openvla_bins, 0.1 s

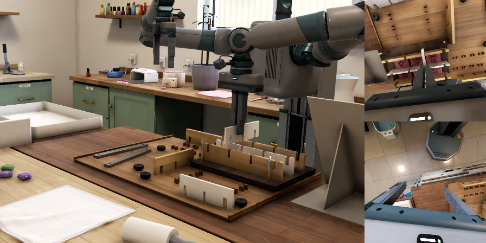R -77 -239 1827, -2 98 21, 46 20 -87, 128. L 163 25 1305, -3 98 21, -71 -16 69, 5. Base. Camera 425, 3 -98 -21

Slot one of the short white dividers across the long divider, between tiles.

128 128 128 128 128 128 255 128 129 129 128 127 128 0 128 128 128
